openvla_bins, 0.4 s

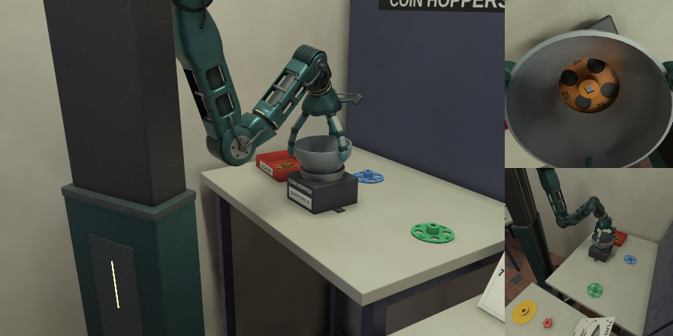R 180 -54 1270, 7 93 35, -48 34 -81, 143, tips 0 -80 153, 69 40 153, -69 40 153. Base. Camera 534, -3 -94 -34

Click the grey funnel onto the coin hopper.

128 133 130 124 126 133 220 128 128 128 128 128 128 128 127 128 128 128 128
